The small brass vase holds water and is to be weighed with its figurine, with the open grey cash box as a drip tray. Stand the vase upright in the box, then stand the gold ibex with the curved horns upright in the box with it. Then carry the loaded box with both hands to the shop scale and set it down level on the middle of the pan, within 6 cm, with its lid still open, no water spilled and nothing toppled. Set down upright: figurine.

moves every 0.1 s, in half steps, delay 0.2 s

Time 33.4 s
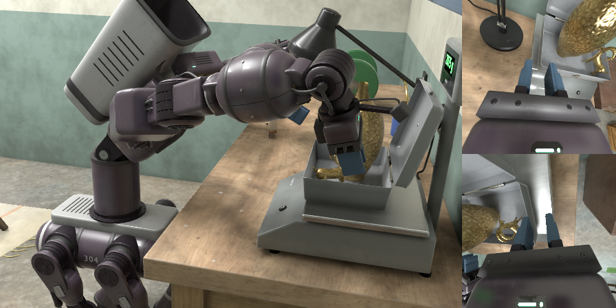C520 R557582461536592514475524406025e475566505 L547583543584546470475484405025e542563637

hold
hold
hold
hold
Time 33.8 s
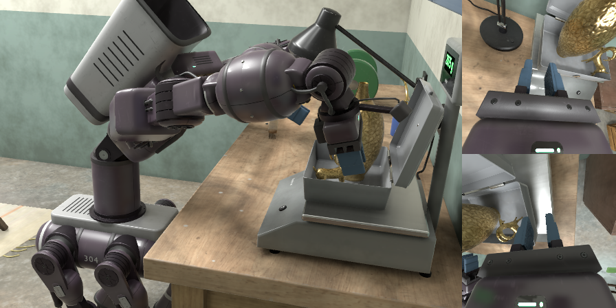C520 R557581461536592514475524406025e475566505 L547583543584546470475484405025e542563637

hold
hold
hold
hold
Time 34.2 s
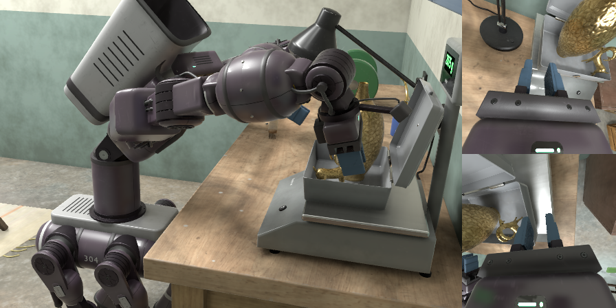C520 R557581461536592514475524406025e475566505 L547583543584546470475484405025e542563637

done
